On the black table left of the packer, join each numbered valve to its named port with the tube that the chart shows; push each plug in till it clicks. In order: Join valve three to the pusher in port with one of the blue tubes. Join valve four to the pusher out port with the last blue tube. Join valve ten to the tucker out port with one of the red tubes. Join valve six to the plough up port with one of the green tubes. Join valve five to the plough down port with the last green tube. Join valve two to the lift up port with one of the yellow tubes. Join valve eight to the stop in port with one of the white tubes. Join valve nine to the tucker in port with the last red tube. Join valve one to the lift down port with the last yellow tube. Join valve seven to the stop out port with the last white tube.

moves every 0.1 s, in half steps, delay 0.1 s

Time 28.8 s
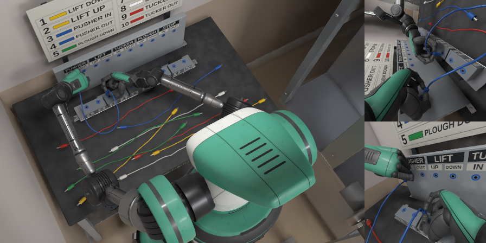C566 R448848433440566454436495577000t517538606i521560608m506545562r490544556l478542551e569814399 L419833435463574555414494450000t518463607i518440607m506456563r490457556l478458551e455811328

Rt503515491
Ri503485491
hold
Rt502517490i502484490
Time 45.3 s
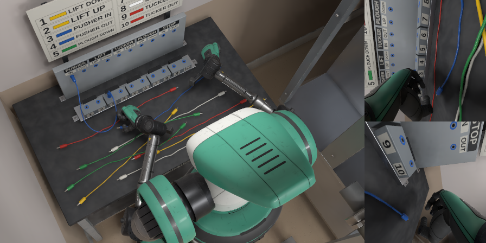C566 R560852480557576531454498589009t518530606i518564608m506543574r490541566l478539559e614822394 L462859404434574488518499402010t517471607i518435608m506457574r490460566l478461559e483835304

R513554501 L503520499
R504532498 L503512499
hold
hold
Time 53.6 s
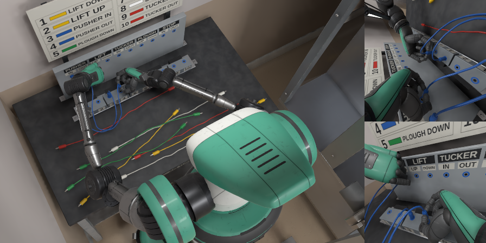C566 R459848440433566465450495587002t518535606i518558608m507545562r490543555l478543550e581818399 L430834441451572549416475452003t518466607i518443608m507454562r490456555l478458550e457810332

R500504496 L499496502
R499506497 L498498503
R500506500 L498498503
R500506500 L497498505
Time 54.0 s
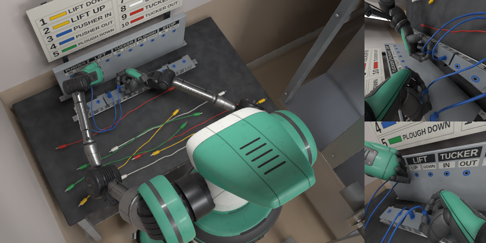C566 R459849440433566465450495587002t518535606i518558608m507545562r490543555l478543550e581819399 L429833442452572550415475454003t518466607i518443608m507454562r490456556l478458551e456810333

R501506498 L499498506
R501504498 L499498506
R502506501 L497498505
R502510501 L496498507t500487493i502512492
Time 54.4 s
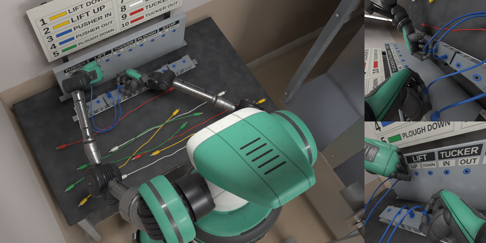C566 R459850439433566465450495587002t518535606i518558608m507545562r490543555l478543550e581819399 L429833443452573550415475454003t518466606i518443608m507454562r490456556l478458551e457809334

R502510501t500511493i502489493r500500501l501499501 L496498507t501485492i503514491
R502510501498500499500t501514492i503487492 Lt501483490i501516489
R502508501t501516490i503485490 Lt502480489i498515489
Rt502519489i504483489 Lt503478487i502519486
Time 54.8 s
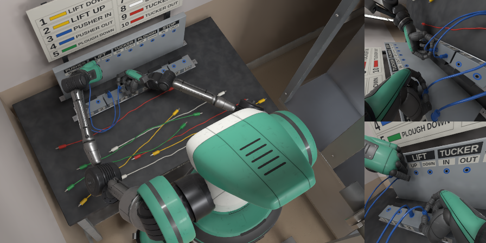C566 R459851439433566465450495586002t518534606i518558608m507545562r490543556l478542551e580819399 L429833443452573550415476454003t518466606i520443608m507454562r490456556l478458551e456808335

Rt502521487i504481487 Lt503476484i504521484
Rt502523485i504479485 Li505521484
hold
R502504501 L498498503
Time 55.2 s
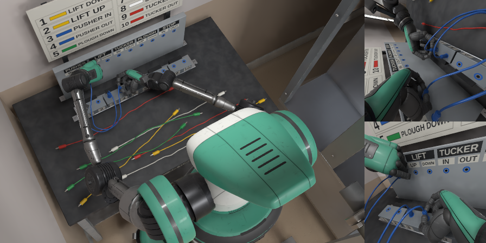C566 R459851440433566465450495586002t518535606i519558608m507545562r490543556l478542551e581819399 L429833443452573550415475454003t518466607i519443608m507454562r490456556l478458551e457808335

R502508501t502522486i504480485 L497498505t502477485i504520485
R502510501t501511494i502489494 L496496507t501488494i502511494
R502510501t500499500i500499500 Lt499500500i500501500
R502506501i500501500 L498500503t500501500i500499500
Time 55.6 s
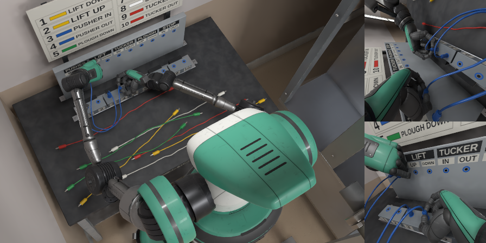C566 R459851440433566465450495587002t519535606i520558608m507545562r490543556l478542551e581819398 L429832444452573550415475454003t519466607i519443608m507454562r490456556l478458551e457808335

R500500500t499498500i499502500 L498502499t500502500i500498500
R497496501t499497501i499503500 L499504497t500503500i500497500
R497494501t500497500 L500502496t499503500i499497500
R498488499 L505500491
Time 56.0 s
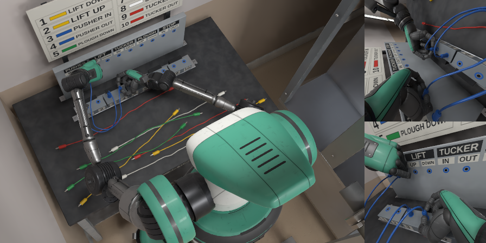C566 R459851440434566465450496587006t518532607i519560608m507545562r490543556l478542551e581819398 L428833444452572550415475454007t519469607i519441608m507454562r490456556l478458551e457808335

R501480498 L509500484t499499500i499498500m500501505r500502503l500502503
R500478500t500501500i500501500m500499505r500498503l500498504 L511500481m500501506r500504504l500501503
R500480500m500498507r500499503l500499503 L510500483t500498499m500500506r500501504l501502506
R500486500t499501500m500499508r500498506l501498506 L506500490t500499499m500500506r500502504l501501503
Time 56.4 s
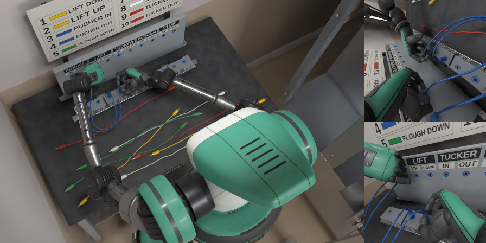C566 R459847440434566465450496587007t518531606i518562608m507544565r490542558l478541553e581819399 L430833441452572550415475454007t518469607i518438608m507455567r490459559l478459553e456810332

Rm500500506r500499504l501500503 Lm500501505r500502503
Rm500500505l500500503 Lm500500502r500502503l500500502
Rr500500502l500500502 L500500500m500500502r500500502
Rr500500502 Lr500500502
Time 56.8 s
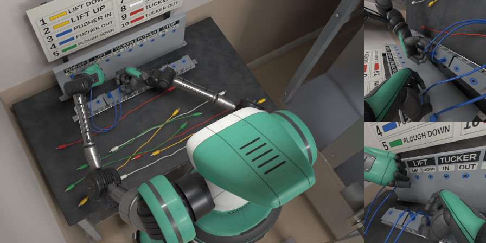C566 R459846440434566465450496587006t517532606i518562608m507543573r490541562l478540557e581818399 L431833440452572550415475454006t518468606i518438608m507456572r490461563l478460557e456811331

Rr500500502 Ll500500502
R502498501i500499500r500499503l501499502 L500500500i500501500m500501501r500499502l501501502
R501498503t500505500i500495500 L499502502t500495500i501505500
hold
R499500502i500495500 Li501506500
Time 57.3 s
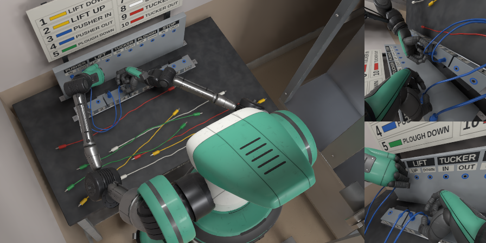C566 R459846440434566465450496587001t517535606i518558608m507543574r490540566l479539560e581818399 L431833440452572550415475454001t518465606i519442608m507457574r490460566l479461560e456811331

Rt500502500i501495500 L500498500i501505500
R500504500i501495500 L499498502i500505499
R501508498t500501500i501495499 L497498505t499499500i500505499
R501510498t500502500i500495499 L497498510t499498500i500505499
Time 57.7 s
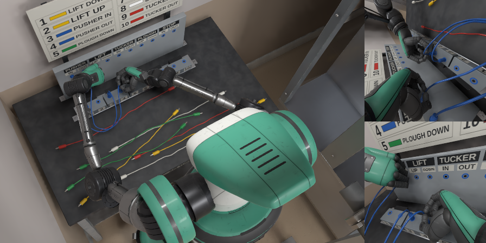C566 R459847440433566465450495587000t518537606i519553608m507543574r490540566l479539560e581818399 L430833440452573549415475454000t518463606i519447608m507457574r490460566l479461560e456811331

R500514500t500503501i501495499 L495498513t499497500
R499520502 L490500517t499496501i501505499
R501528503t499500500i500498499 L486500520t499501500i500501499
R501534503t500509495i501490493m500500499r500501498l500501498 L485500521500500500500t500491495i502509494m500500499r500500498l500500498
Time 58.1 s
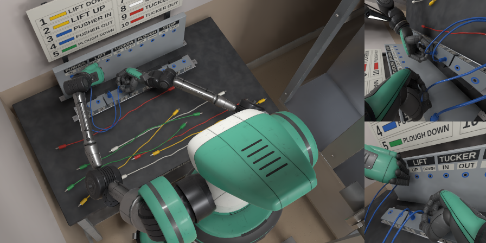C566 R459847440433565465450494586000t519538606i520552609m507543574r490540566l479539560e580818399 L430833441452573550415475454000t519462606i519449608m507457574r490460566l479461560e456810333

R499538502t502518488i504482486m500500497r500500497l500500497 L487502522t501482488i504517487m500500497r500500497l500500497
R499532502t503523484i505478481r500500497l501500497 L488500521t502477485i505521483
Ri505478482m500500497r500500497l501500497 Li505521484m500500497r500500497l501500497
Rm500500497r500500497 Lm500500497r500500497
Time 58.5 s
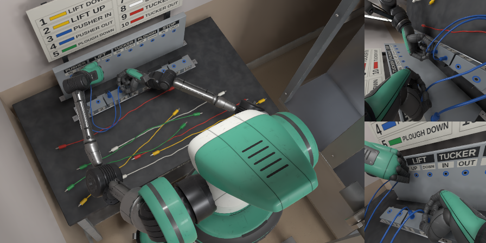C566 R459848440432565466450494587000t518538605i519551607m507543571r490540563l479539557e580818399 L430833442453573549415475454000t520462604i520449606m507457571r490460563l479461557e457808335

Rm500500497r500500497l500500498 Lm500500497l501499498
Rm500500497r500500497l500500498 Lm500500497r500500497l500500498
Rm500500497l500501498 Lm500500497l500500498
Rm500500497r500501497l500501498 L489500515m500500497r500499497l500500498
Rm500500497l500501498 L493500508m500500497l500499498
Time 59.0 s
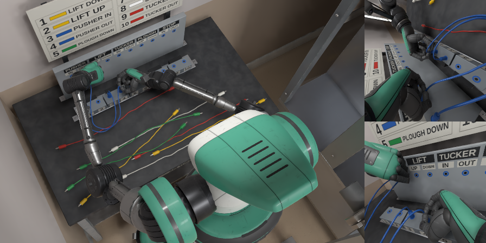C566 R459848440432565466450494587000t518538605i519551607m507543567r490540559l479540554e580818399 L430833442453573549415475454000t520462605i520449606m507457567r490460559l479461554e457809334

R501532503 L497500505
R501534503i505479483m500501498r500501499l500501499 Lm500499498r500499499l500499499
Rl500501499 Lt502477485i505521483l500499499
Rm500501499r499501499 Lt502477484r499499499
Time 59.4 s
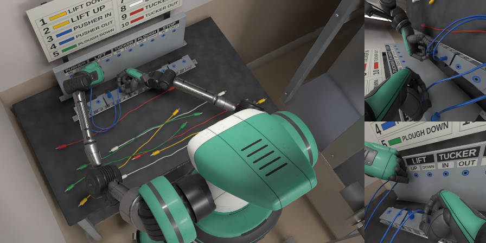C566 R459848440432565466450494587000t518538605i519551607m507544564r490541557l479541552e580819399 L430833442452572550415475454000t519462605i519449607m507456564r490459557l479460552e456809334

Rr499501499l500501499 Li505521482m500499499r499499499l500499499
hold
L496502507
R501524503t502520488i504482486m500500501r500501500l500500501 L497502505t501480486i504518485m500500501r500499500l500500501
R499506502t500509495i501495494m500499505r500500503l500500503 L499500502t500491495i502505494m499501505r500501504l501501504
R501498503t500496502i499509500m500498508r500498508l501498506 L500500500t499504500i499491499m499502508r500502508l501502507
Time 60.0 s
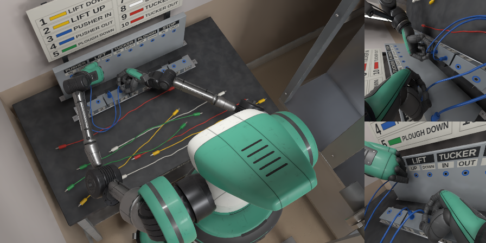C566 R459848440433565465450494587000t518538605i519551607m507545563r490542556l478542551e580818399 L430833442452572550415475454000t519462606i519449608m507455563r490458556l478458551e456809333

R501496503t499492501i498513500m500499506r500498506l501497507 L504498498t498509502i497487500m500500506r500501505l500502504
R505482503t499490502i498514501m500500504 L511490490t497511503i493486501m500500506
R510464503t499491502i499507501m499500502r500500502 L516480481t497510503i496492501m500500505r500500502l500500502
R512442503504496500500t500497500m499500504r500500502l500500502e517486522 L522466471500496500500t499503499i499498500l501500502
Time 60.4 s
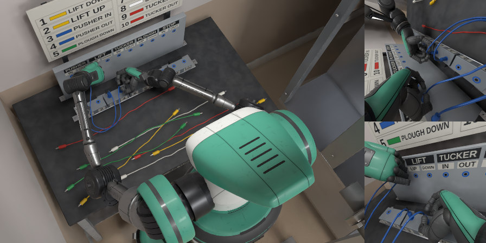C566 R459847441434566465450496587007t518531606i518563607m507543571r490540563l478539558e581818399 L431832441452573549415475454007t518469607i518437608m506456571r490459562l478460556e456810332

R512424500507488500500t500501500i500499500r500500502 L526452464500490500500t500499498i500501500
R511422497513482498500r500500502 L521452464503482499500r500500502l501500501
R510430494519476499500 L513456466504474498500l500500501
R511440493522472499500m500501500 L507464467504470498500e508518482
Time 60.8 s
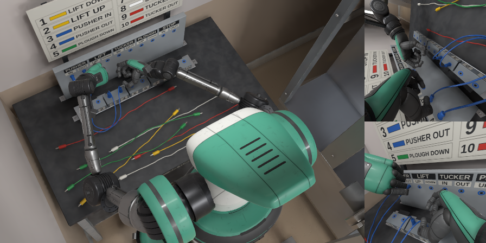C566 R462833440436569464444491582010t517529607i517565608m506543574r490540565l478539560e585814404 L435823434449572547418476447010t517471606i517435608m506457574r490460565l479461559e455813327

R515444490524472498500 L504472465503468499500
R521448487526472499500 L503480463503468499500
R528452484526474499500 L501486459504468500500
R537460484527478497500 L497492457504468500500
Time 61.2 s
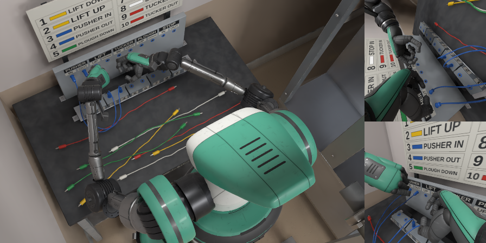C566 R466821438444576466429477566009t517530607i518565608m506543574r490540566l478539560e588809410 L436817426440571536433479429010t517471606i518435608m506457574r490460566l478461559e457816322

R548470486529480498500 L493498457503468499500
R557484494532480498500 L488502456503468499500
R562494504533482496500 L485506459504468500500
R564502514532486493500 L479512460504468500500
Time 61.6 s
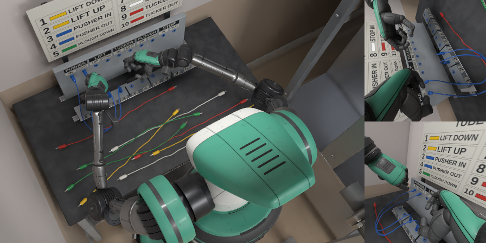C566 R478814436451585478418465546009t517530607i518565608m506544574r490540566l478539560e601806413 L434816415432571521454482413010t517471606i518435608m506457574r490460566l478461559e459821314

R562508520533490491500 L477516461504468500500
R558514524534494490500 L473518463504468500500
R554518527533498487500t500498500i500501500 L471520467504468500500
R551522527531500486500t500495500i500504500 L468524467504470500500
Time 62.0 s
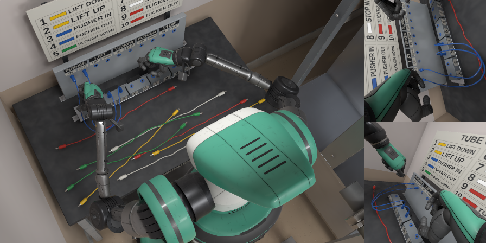C566 R491817441458591498413461531009t517530607i518565608m506544574r490540566l478539560e613803413 L428820406429570507476486404010t517471606i518435608m506457574r490460566l478461559e461824309

R548526525531502483500 L467526469504470500500
R542532522532506481500 L464528470504468500500
R537538519530508480500 L464530470504468500500
R530542515528508479500 L463532472505468499500
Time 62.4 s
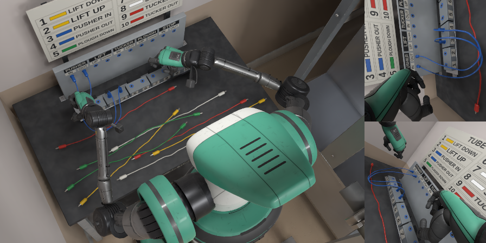C566 R500822447468593518410464525016t517525607i518569608m506544574r490540566l478539560e618801412 L422825399429570495496489401010t517471606i518435608m506457574r490460566l478461559e463826306

R525544512527508477500 L463534472505468499500
R519546507526510476500 L463540472504468500500
R514546504526510476500 L465542473504468500500
R512546500526510476500 L467546474505470499500
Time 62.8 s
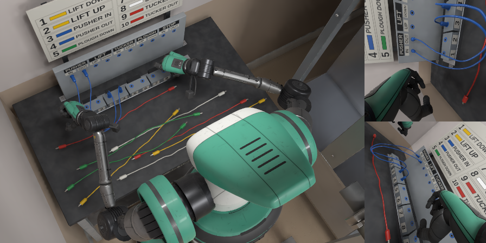C566 R507833451488591541406476526016t517525607i518569608m506544574r490540566l478539560e618805410 L413834392433571479523493403010t517471606i518435608m506457574r490460566l478461559e467829303

R510546499524510475500 L468550475507470500500
R508546498523512472500 L473556475506468501500
R505548499522512471500e463518497 L479562476506470501500
R504558498520510474500e466518494 L485566482505476499500
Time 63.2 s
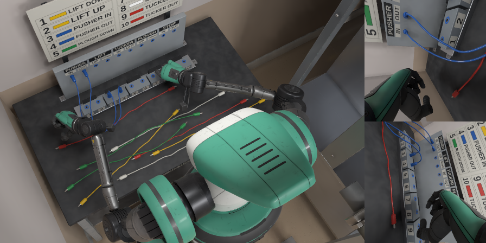C566 R510842451506583555405488530016t517525607i518569608m506544574r490540566l478539560e614808408 L407843386439573469542497410010t517471606i518435608m506457574r490460566l478461559e471830302

R502570497517506480500 L490570485503484499500
R503572495510504487500 L497562489502492501500
R504560498 L501550494
R504540498 L502532497500500500500
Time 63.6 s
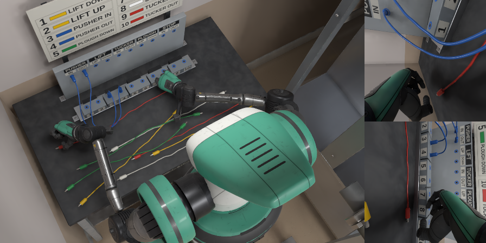C566 R511856451522575563406499534016t517525607i518569608m506544574r490540566l478539560e608813406 L405858383444574463554500416010t517471606i518435608m506457574r490460566l478461559e475832301

R501518498
hold
hold
R501504503500492500500 L499504497500512500500
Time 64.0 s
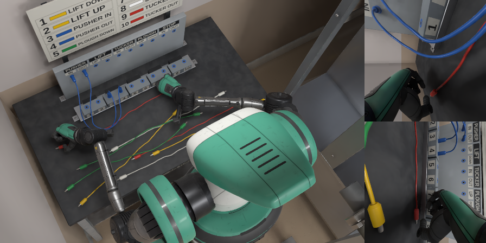C566 R511861451522574563406499534016t517525607i518569608m506544574r490540566l478539560e607815405 L405862383444574463554500416010t517471606i518435608m506457574r490460566l478461559e476832301

R501508505500484500500 L499508495500524500500
R502514504500482500500 L499514495502526501500
R503518502500484500500 L500518496502524501500
R503520499500490500500 L501522498501516498500
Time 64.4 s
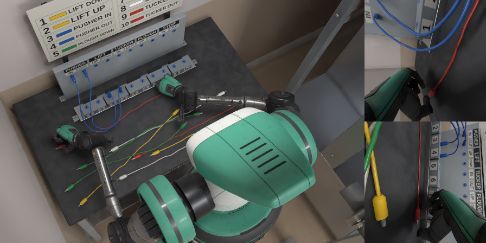C566 R511863452516574565403499526016t517525607i518569608m506544574r490540566l478539560e610813405 L405864382439574471543500409010t517471606i518435608m506457574r490460566l478461559e474832295

R502520501 L500520500
R500518500 L500516500
R500512500 L500512500
hold
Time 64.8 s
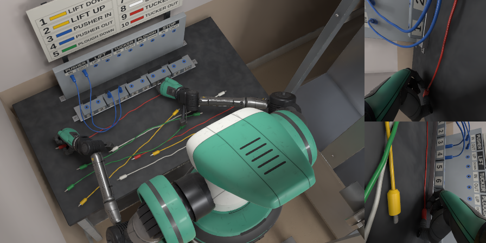C566 R511867452514574566402499522016t517525606i518569608m506544574r490540566l478539560e611814405 L405868382438574476536500407010t517471606i518435608m506457574r490460566l478461559e473831292

Ri499500500
Rt501503500i500497500 Lt500498500i500503500
R500502500t500505500i500495500 Lt500496500i500505500
Rt501505500
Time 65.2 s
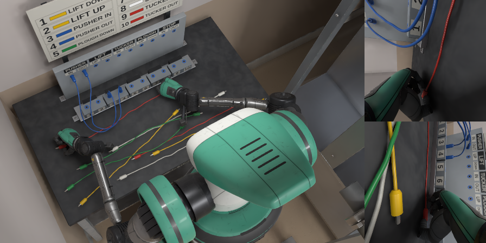C566 R511867452514574566402499522015t517526606i517568608m506544574r490540566l478539560e611814404 L405869382438574476536500407008t517470606i518436608m506457574r490460566l478461559e474831292

Ri501495500 Lt500497500i500505500
Ri501495500 Lt500498500i500505500
Lt500498500i500505500
Rt500502500i500495500 Lt501499499i501504498
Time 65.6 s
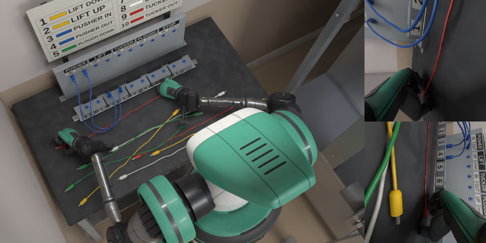C566 R511867452513574566402499522008t517530606i518564608m506544574r490540566l478539560e611814404 L405869382438574476536500407003t517466606i518441608m506457574r490460566l478461559e473831292

Rt500503500i500501500 Lt502489494i503511493m500500497r500500498l501500498
Rt500502499i500497499l501500499 Lt503481488i504518487r500500497
Rt501511495i502489494m500500498r500500498l501500497 Lt502481488i503518487m500500497l501500497
Rt503518489i504481488m500500497r500500497 Lt502479487i502520486m500500497r500500497
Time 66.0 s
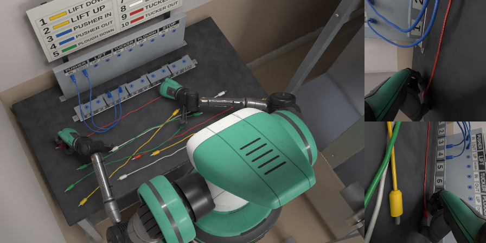C566 R511867452513574566402499522006t517532606i518562607m506544574r490540566l478539560e611814404 L405868382438574476536500407001t518466606i521442607m506457572r490460564l479461558e473831292

Rt503520488i504481487m500500497l501500497 Lm500500497r500500497l501500498
R500500500t503518489i504482490m500500497r500500497l501500497 Lt503479486m500500497l500500498
R500494500t503521487i504480489m500500497r500500497 L500494500i504520485m500500497r500500497l500500498
R497486501m500500497l500500498 L501486503
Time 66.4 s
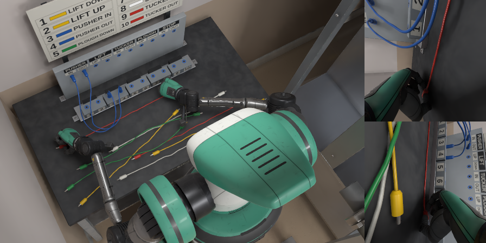C566 R511868452514574566402499522002t517534606i519559606m506544570r490540563l479539556e611814404 L405869382438574476536500407001t518465606i519442608m506456569r490460561l479460555e474831292

R496476500m500500497r500500497l500500498 L502476504t502481487i504519486m500500497r500499497l500499498
R497472498t502518488i503485491m500500497l500500498 L505472503t501485490i503515490m500500497r500499497l500499498
R495470497500498500500t501513491i502489494m500500497r500501497l500501498 L507472504t500489493i502511493m500500497l500499498
R495472497t501511493i501491496m500500497r500501497l500501498 L507472504t500491495i502509495m500499497r500499498l500499498
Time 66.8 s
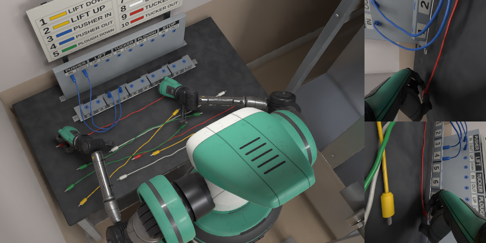C566 R510863451514574566402499522002t518534607i519557607m506544567r490540559l479539554e611813405 L406865383438574476536500407001t519466606i518442608m506456565r490459558l478460553e473831292

R497484498m500500497 L505482503
Rm500501498r500501498l500501499 Lm500499499r500499499l500499499
hold
R500498500
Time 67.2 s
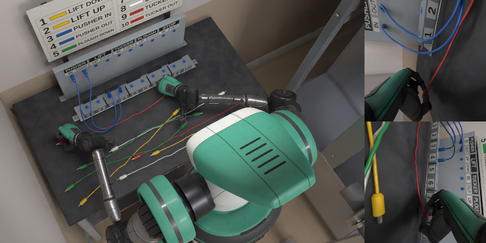C566 R510860451513574566402499521002t517534607i518558607m506544563r490541557l478541551e611812406 L407861383438574476536500407002t518466606i519442608m506455562r490458556l478458551e473831293

R500496496r499502500l500501499 L504500498
R508480479 L519494483
R514464460497504501500e517492503 L535486467
R517450454490514501500 L552472459499502502500
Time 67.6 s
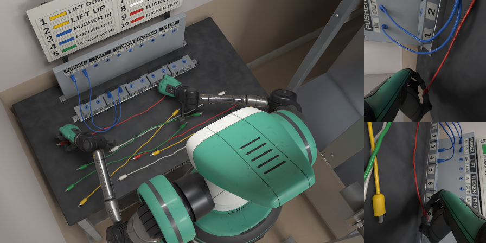C566 R511857448513574565402499521002t517534607i518558607m506545563r490543556l478542550e613811406 L410860381438575476536500407002t518466606i519442608m506455562r490458556l478458551e475832289

R517444463480522502500t502514492i502489494 L565460459496506502500t501489493i502511493r499499500
R513446478477526503500t503516490i503487492 L570450471494514503500t501487492i502514491
R509450489477530503500t503518488i503485491 L568444486490520506500t502484490i502516489
R508454498479532504500t503520486i504483489 L564440501487526506500t502483489i501517488
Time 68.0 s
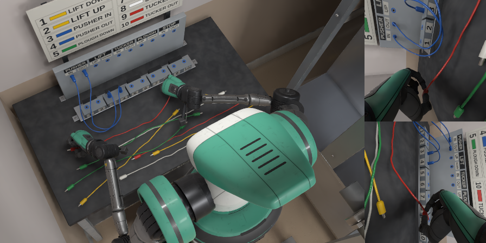C566 R515846441521583552407500536002t518534607i518557607m506545563r489543556l478542550e611811407 L423851374434572479529498404002t518465605i521442608m506455562r490457556l478458551e478831279

R511454504478532506500t503522484i504481487 L563440511488530505500t503480488i502519486
R513454510480530507500t503522485i504482488r500500499 L563442523488530505500t503479487i503520485
R517454515483530509500t502518488i503485491m500501499 L564444530487530502500t503477485i504523484
R519458523484532512500t502513491i502489494r500501499 L564446537488530500500
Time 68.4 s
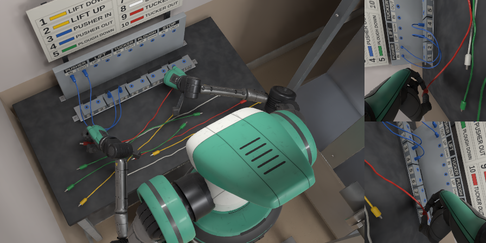C566 R517838441526590536416503554002t518534607i519557607m506545563r489543556l478542550e608810408 L435840377428568487510492401002t518465606i519442608m506455562r489457556l478458551e475830280

R521462528483532513500t502511493i502491496 L564450544489532498500
R521466531485530514500t501511493 L563454551492532498500
R524468535488528516500e510490506 L563458555493532496500
R525472540489526519500e519490504 L560464560494530494500
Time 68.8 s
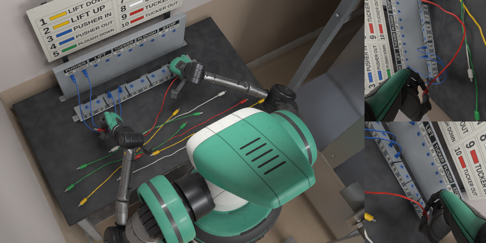C566 R521830446523596519430503571003t518534607i519558608m506546562r490544555l478542550e608809409 L449829386427568498487484402002t517466607i519443609m506455562r489457556l478458551e471830291

R524476542489526523500 L558468564497530494500
R523480544489524526500 L556472567500530493500
R521482543491522527500 L553478568501532491500
R520486544493520528500 L548482572503532488500
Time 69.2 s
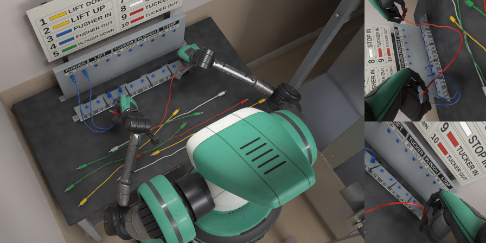C566 R526825454508599507445499583002t517534606i520558608m506546562r490544555l478542550e612808409 L462822400431571512465482408002t517466607i519443609m506455562r489457556l478458551e470829307

R518490545492518530500 L545486575505530487500
R513494545493514533500 L540490574507530488500e515494546
R508498546493512533500 L537496575510530487500e512492539
R504506544493512533500 L535500576513530486500e489482531
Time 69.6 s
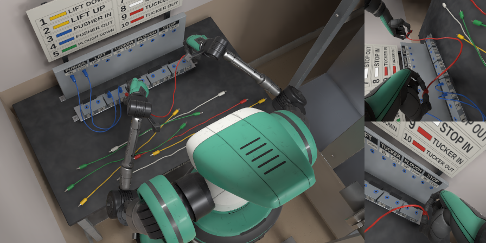C566 R529822465483599500458493590002t517534606i520558608m506546562r490544555l478542550e618810406 L473819419443576531441489420002t517466607i519443609m506455562r489457556l478458551e473827322

R497512540492510534500 L528504574513528486500e480480526
R491518536493508535500t503513492i501489493m500499501r500499500 L521510575514528487500e490484524
R489524531493506535500t504515491i502487492 L517516575515528486500e487484522
R490532524491506536500t504518489i503485490 L511522573517528487500e477478519
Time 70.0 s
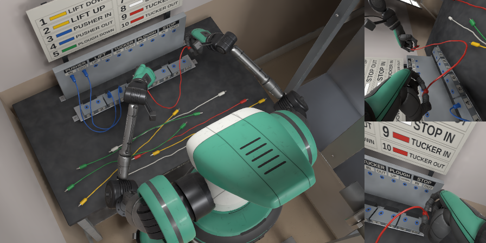C566 R527824473462592496466490593002t517534606i519558608m506545562r490544555l478542550e618813403 L479820434456577546427499432002t517466607i519443609m506455562r489457556l478458551e470823327

R492538518489506535500t504520487i504483489 L500530572517526487500
R493540512491504536500t503522484i504481487 L489536575516522488500e487474527
R495544509492502534500t503522485i504482488 L479540576512518491500e484466535
R496554507492502530500t502520487i503484490 L471538569507510495500e481458540
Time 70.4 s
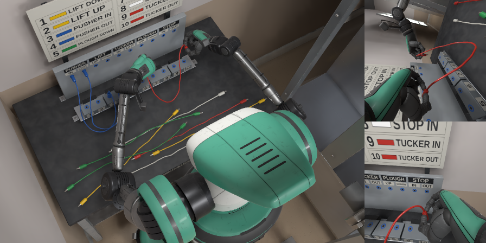C566 R525831477439578491472488595002t519534607i518558607m506545563r490543556l478542550e618818397 L481826451474575561416513448002t517466607i519443609m506455562r489457556l478458551e467818332

R498564503491502523500t501515490i502487493m500501499r500501499 L469532558e491462539
R499560502495500513500t501512492i501490495 L468522546503500499500e502472536
R500548500499500506500t502514491i501488493 L477514535
R499528497t503516490i501486491 L487508518
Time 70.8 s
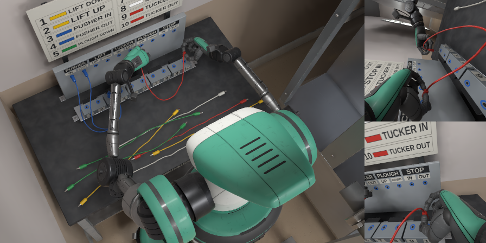C566 R523844478426566487474489596002t517535606i519558608m506546562r490544555l478542550e616822392 L475833465479573564413516453002t517466607i519443609m506455562r489457556l478458551e466809343

Lt504478485i505521484
R501498498t502511493i500490494 Lt504482489i504518488m500499499r500499499
Rt502511494i502491495 Lt503486492i503514491l500499499
Lt502488494i503511493
